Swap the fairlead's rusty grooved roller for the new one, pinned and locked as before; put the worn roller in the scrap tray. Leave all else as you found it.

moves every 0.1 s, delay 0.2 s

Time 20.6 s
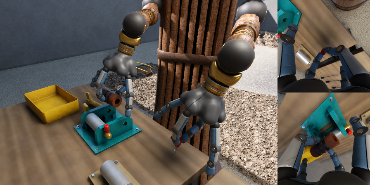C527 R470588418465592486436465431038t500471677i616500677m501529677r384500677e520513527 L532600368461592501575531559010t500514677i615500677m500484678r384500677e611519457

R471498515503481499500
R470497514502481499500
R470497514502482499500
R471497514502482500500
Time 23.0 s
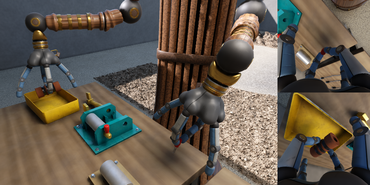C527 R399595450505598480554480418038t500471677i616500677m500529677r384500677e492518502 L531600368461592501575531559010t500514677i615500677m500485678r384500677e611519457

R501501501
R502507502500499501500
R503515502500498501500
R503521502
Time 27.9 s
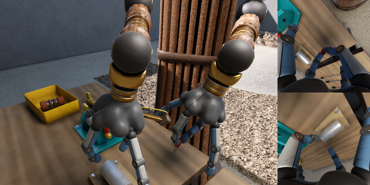C527 R482595350477597507422486439058t500461679i646500657m500539679r354500657e501509450 L532600368461592501575531559010t500514677i615500677m500485678r384500677e611519457

R504503495
R501502500
R499500501499500499500
hold
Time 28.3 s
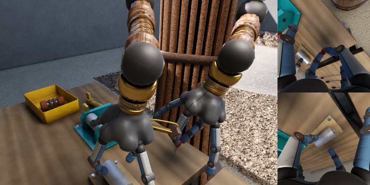C527 R486598344477597506423486438058t500461679i646500657m500539679r354500657e503504442 L532600368461592501575531559010t500514677i615500677m500485678r384500677e611519457

hold
Lm500548454
hold
hold
R500500502
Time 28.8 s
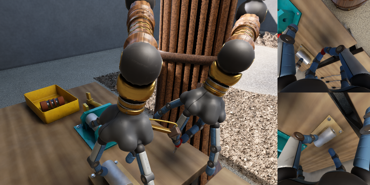C527 R485598344478597506422486438058t500461679i646500657m500539679r354500657e502505442 L532600368461592501575531559010t500514677i615500677m500485678r384500677e611519457

R499501502
hold
hold
hold
R499505501
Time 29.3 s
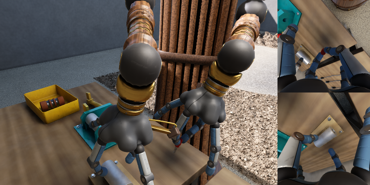C527 R485599344478597506422486438058t500461679i646500657m500539679r354500657e502505442 L532600368461592501575531559010t500514677i615500677m500485678r384500677e611519457

R499512501
R498520500
R497525499499500500500t500502500m500498500
R497522500t500508500m500492500
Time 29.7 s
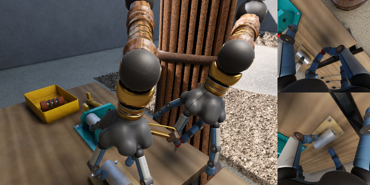C527 R485603344478597506422486438058t500461679i646500657m500539679r354500657e502504441 L532600368461592501575531559010t500514677i615500677m500485678r384500677e611519457

R498514500t500512500m500489500
Rt500504499i499500501m500494498r501500501
Rt500514492i495500504m500479489r506500505
Rt500525484i493500506m500465477r507500506
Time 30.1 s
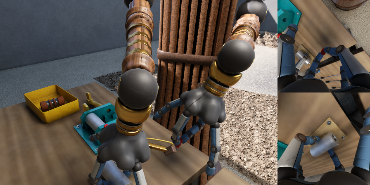C527 R484612344478597506422486439043t500469679i646500657m500531679r354500657e502501436 L532600368461592501575531559010t500514677i615500677m500485678r384500677e611519457

Rt500533478i492500506m500456468r508500506
Rt500531480i492500506r508500506
Rt500532480i492500506m499456469r508500506
Ri492500505r508500505
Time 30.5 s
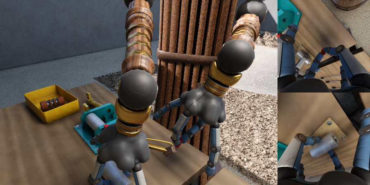C527 R484612344478597505422486439038t500471677i639500664m501528676r362500664e501501436 L532600368461592501575531559010t500514677i615500677m500485678r384500677e611519457

Ri492500505r508500505
R500496500i492500505r508500505
R500495500i492500505r508500505
Ri491500505r509500505
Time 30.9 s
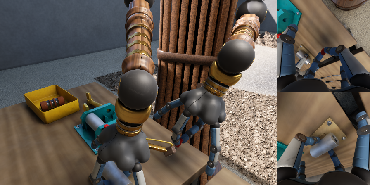C527 R484612344478597505422486439038t500471677i629500670m500528677r371500670e501501436 L532600368461592501575531559010t500514677i615500677m500485678r384500677e611519457

R501495501i492500504r508500504
R501495501
Ri495500502m499456468r504500502
R500494501
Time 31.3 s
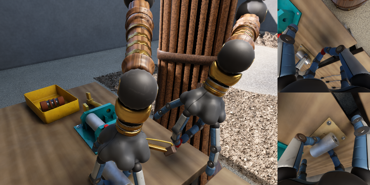C527 R484612343478597505422486439038t500471677i619500675m500528677r381500676e502501436 L532600368461592501575531559010t500514677i615500677m500485678r384500677e611519457

R500489501
R500482503
R500473507
R499462511
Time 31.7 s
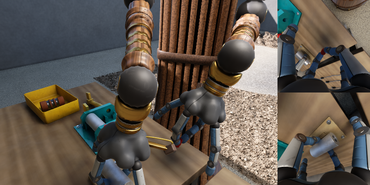C527 R484609343478597505422486439038t500471677i616500677m500528677r384500677e502502437 L532600368461592501575531559010t500514677i615500677m500485678r384500677e611519457

R498455518
R498456526500500501500
R496468536499501503500
R495481544498501504500
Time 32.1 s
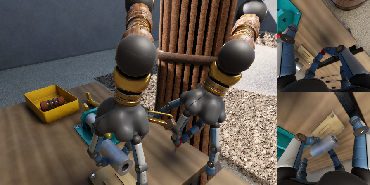C527 R483594349478598504423485438038t500471677i615500677m501528677r384500677e502508448 L532600368461592501575531559010t500514677i615500677m500485678r384500677e611519457

R495492550497500505500
R495496551497500505500
R495498551497500505500
R494498550497500505500
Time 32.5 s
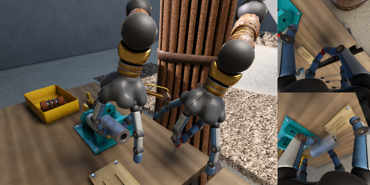C527 R481587368473596500424478439038t500471677i615500677m500528677r384500677e501516470 L532600368461592501575531559010t500514677i615500677m500485678r384500677e611519457

R495499551497500505500
R495499551497501505500
R495499551497501506500
R495500548498500505500
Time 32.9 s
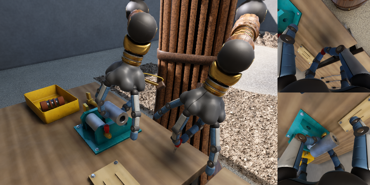C527 R479588390466594495425470441038t500471677i615500677m500528677r384500677e499519495 L532600368461592501575531559010t500514677i615500677m500485678r384500677e611519457

R496505541498500503500
R497509532499500502500
R499509521500500502500
R500506511
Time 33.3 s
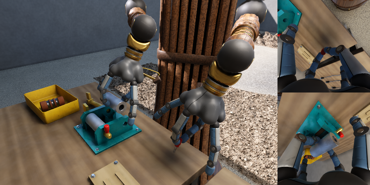C527 R477590409461592491427463442038t500470677i615500677m500528677r384500677e498517518 L532600368461592501575531559010t500514677i615500677m500485678r384500677e611519457

R501502505
R501499502
hold
hold
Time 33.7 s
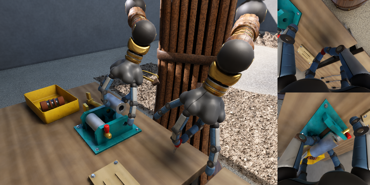C527 R476593414459591491428462442038t500470677i615500677m500528677r384500677e497516523 L532600368461592501575531559010t500514677i615500677m500485678r384500677e611519457

R501498501
R501500501
R501501502
R501502502
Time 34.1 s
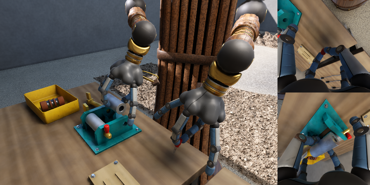C527 R476594414459591491428462442038t500470677i615500677m500528677r384500677e497516523 L532600368461592501575531559010t500514677i615500677m500485678r384500677e611519457

R501504501
R501506501
R501512501e497501495
R501517501
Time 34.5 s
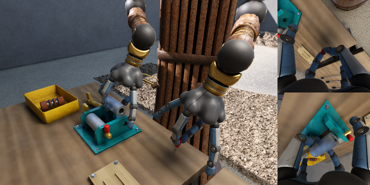C527 R476597414459591491428462442038t500470677i615500677m500528677r384500677e497516523 L532600368461592501575531559010t500514677i615500677m500485678r384500677e611519457

R502517501501500500500
R501515501
R501511501501500501500
R501507501
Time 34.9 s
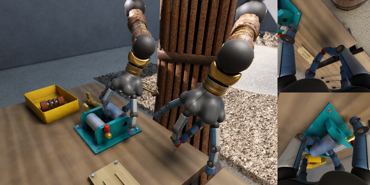C527 R476605414459591492428463442038t500470677i615500677m500528677r384500677e497516521 L532600368461592501575531559010t500514677i615500677m500485678r384500677e611519457

R502502500500500501500
hold
hold
hold
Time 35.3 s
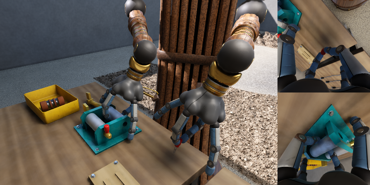C527 R476609414458590493428462442038t500470677i615500677m500528677r384500677e497517519 L532600368461592501575531559010t500514677i615500677m500485678r384500677e611519457

R500501501t500517491m500476486
Rt500501500m500499500
R500500501t500499500m500501500
R500499501t500499500m500501500
R501495503t500499499m500501499
R503488506t500498500m500502500
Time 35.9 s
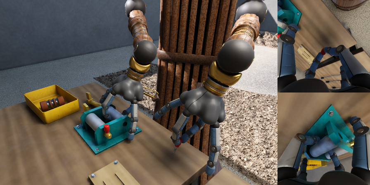C527 R476609414458590493428462442041t500468678i615500677m500529677r384500677e497517519 L532600368461592501575531559010t500514677i615500677m500485678r384500677e611519457

R505477510500500499500t500498499m500503500
R504469515500500498500t500497501i531500481m500502502r470500480
R493471524500499495500m500495502
R479477532499499491500t500497501m500491501
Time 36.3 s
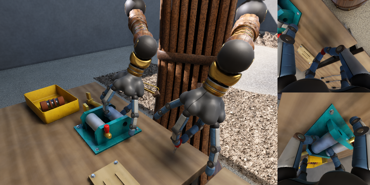C527 R477604416459591493428463442046t500466678i615500677m500532677r384500677e497516522 L532600368461592501575531559010t500514677i615500677m500485678r384500677e611519457

R469485535499498487500t500505498i508500494m500493497r492500494e494486539
R463492535499498486500t500522491i497500503m500474485r503500503e494486535
R462495534499498486500t500504501i501500499m500497501r499500500e496487529
R462495534498498486500t500502503i501500499m500504504e497488525
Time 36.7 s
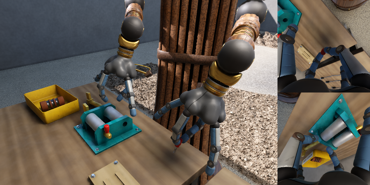C527 R471594428471595491425472441042t500464678i645500658m500526678r355500658e495511537 L532600368461592501575531559010t500514677i615500677m500485678r384500677e611519457

R463497534498498486500t500499505m500511507e497490520
R465500534499499487500t500513494i497500502m500484491r503500502e496492514
R469505533499499489500t500501500i500500499m500500501r499500499e495494510
R473509531499499492500t500500501i501500499m500501500r499500499e496495508
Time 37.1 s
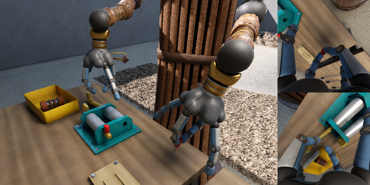C527 R455592443493599488422487439030t500473679i646500658m500522678r355500658e494506549 L532600368461592501575531559010t500514677i615500677m500485678r384500677e611519456

R476512529499500494500t500509496i498500502m500490494r502500502e496497506
R479513526499500495500t500499502i502500499m500505503r499500499e496497504
R485510519499500496500t500502499i499500501m500498499r501500500e496498502
R491505512t500494504i502500498m500511506r498500498
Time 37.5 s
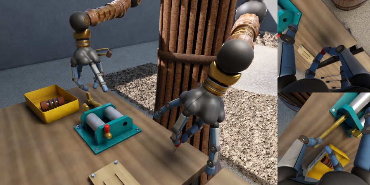C527 R443596457507599486422497438017t500480677i645500658m500516675r355500659e492503553 L531600368461592501575531559010t500514677i615500677m500485678r384500677e611519456

R497502506t500497502
R500500502500500500500
hold
hold
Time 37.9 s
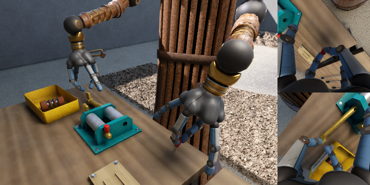C527 R438599463511598484422499438022t500478678i645500658m500520678r355500658e491503553 L531600368461592501575531559010t500514677i615500677m500485678r384500677e611518456

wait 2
R502500500
R503501500
R502501500
hold
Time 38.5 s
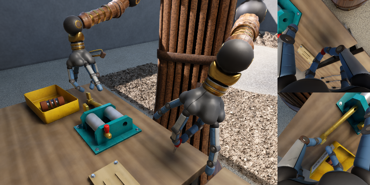C527 R438599462511598484422499438026t500477679i646500657m500522679r354500658e491503553 L531600368461592501575531559010t500514677i615500677m500485678r384500677e611518456

hold
hold
R501504501501500500500
R501509501501500499500
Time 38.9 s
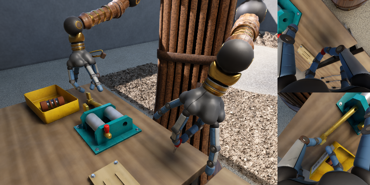C527 R438600462511598484422499438026t500477679i646500657m500522679r354500658e491503553 L531600368461592501575531559010t500514677i615500677m500485678r384500677e611518456

R501513501501499499500
R501515501t500503500m500498500
R501514500t500505500m500495500
R501511500t500505500
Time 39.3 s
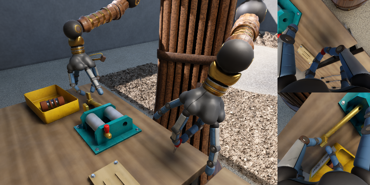C527 R438604463513598486422501437026t500477679i646500657m500522679r354500658e490504551 L531600368461592501575531559010t500514677i615500677m500485678r384500677e611518456

Rt500505500m500495500
Rt500505500m500495500
R501498501t500505500m500495500
Rm500494500
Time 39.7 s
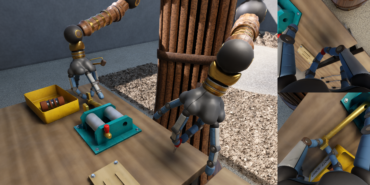C527 R438608462513598486422501437014t500483679i646500657m500517679r354500658e490505549 L531600368461592501575531559010t500514677i615500677m500485678r384500677e611518456

Rt500500499m500494499
Rt500508495i499500501m500489494r501500501
R501499501t500523486i494500505m500471479r505500505
R502494501t500534475i492500506m500457461r508500506
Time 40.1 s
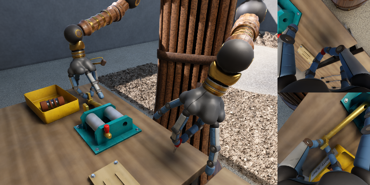C527 R438608462513598486422501437009t500485680i646500657m500513680r354500658e490505549 L532600368461592501575531559010t500514677i615500677m500485678r384500677e611518456

R502487500499501500500t500536472i492500506m501454456r508500506
R502482499498501500500i492500506m501453456r508500506
R503481498498500499500i492500506r508500506
R505483496498500499500i492500505r508500505
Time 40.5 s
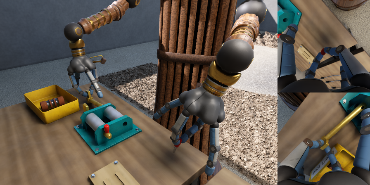C527 R438605463512598485422501438005t500488678i638500664m499512679r363500664e491504550 L531600368461592501575531559010t500514677i615500677m500485678r384500677e611518456

R507488494497500498500i492500505r508500505
R509494492i492500505r508500505
R509497490498500499500i492500504r508500505
R513498486498500498500i492500504r509500505
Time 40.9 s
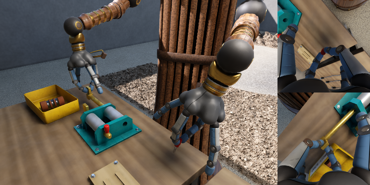C527 R440600460514597482422500438005t500488678i628500670m499512679r372500670e492504552 L531600368461592501575531559010t500514677i615500677m500485678r384500677e611518456

R518498481497500497500i492500504e499504494
R522499475496500497500e500504493
R524499472495500497500t500534473i496500503r504500501e502505491
R524499471495501496500e502506490
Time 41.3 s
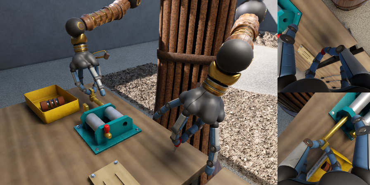C527 R446600454516597480422500438005t500488678i619500675m499512678r381500676e492505550 L531600368461592501575531559010t500514677i615500677m500485678r384500677e611519456

R523499474496500496500
R520499478496500497500
R516499482
R514499486498500499500
